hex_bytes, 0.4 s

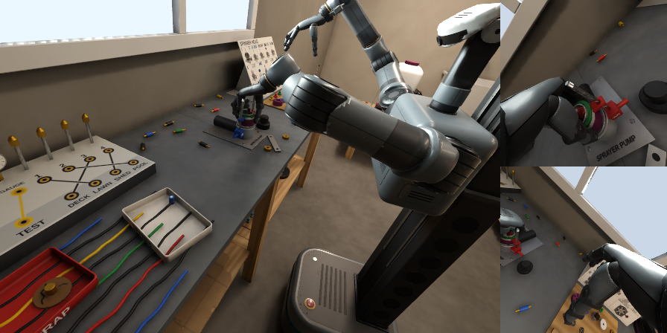R 226 148 1073, 0 100 0, -95 0 31, 96, tips 17 -13 122, 29 106 123, 6 107 125, -18 107 121. L 33 359 842, -7 99 -11, 90 1 -44, 51, tips 17 -8 124, 26 -75 125, 6 -76 125, -14 -42 56. Base. Camera 442, 8 57 82, 99 -13 0

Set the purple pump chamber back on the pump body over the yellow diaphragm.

8008008008008008000008008008008008008008008008008008008007FD7FE7F680080080068E7FB8708008017A48078007A980A800800800800800800
